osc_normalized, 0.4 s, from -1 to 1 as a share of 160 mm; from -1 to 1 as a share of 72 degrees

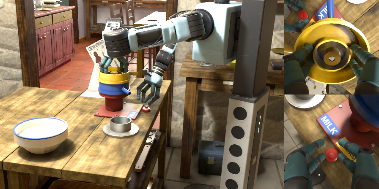R 343 120 60, 13 53 -84, 97 -24 1, 28, tips 18 -23 131, 19 22 131, -19 22 131, -19 -22 131. L 466 192 182, 0 0 -100, 35 94 0, 79, tips 19 48 131, 19 -48 131, -19 -47 131, -19 48 131. Base. Camera -511 1436 631, 52 -79 -33, -83 -56 2

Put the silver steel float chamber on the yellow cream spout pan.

[0.000, 0.000, 0.000, 0.000, 0.000, 0.000, 0.49, 0.000, 0.000, 0.000, 0.000, 0.000, 0.000, 0.000, 0.000, 0.000, 0.000, 0.000, 0.000, -0.001, 0.003, 0.129, 0.000, 0.000, 0.000, -0.42, 0.000, 0.000, 0.000, 0.000, 0.000, 0.000, 0.000, 0.000, 0.000, 0.000, 0.000, 0.000, 0.000, 0.000, 0.000]
